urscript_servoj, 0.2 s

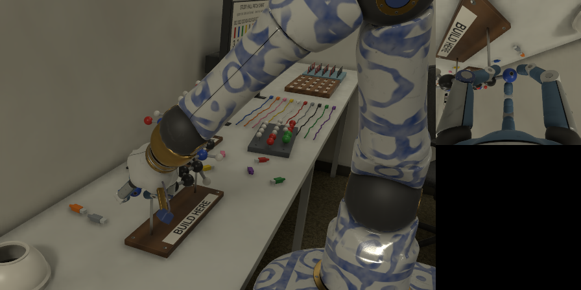R joints -86 23 -71 136 -58 17 56, 489 17 918, 58 -40 -71, 80 42 43, 33, tips 0 -24 146, 22 12 146, -21 12 146. Torso joints 452. Base. Camera 84 649 1306, 34 -87 -36, -92 -39 7
servoj([-1.4986, 0.4017, -1.2428, 2.3660, -1.0042, 0.2905, 0.9795])
rq_move(196)
set_thumb([0.000, -0.024, 0.146])
set_index([0.022, 0.012, 0.146])
set_middle([-0.021, 0.012, 0.146])
set_torso([0.452])
set_base([0.000, 0.000, 0.0000])

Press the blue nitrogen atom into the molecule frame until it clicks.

rq_move(194)
set_thumb([0.000, -0.025, 0.146])
set_middle([-0.022, 0.013, 0.146])
set_base([0.000, 0.000, -0.0001])
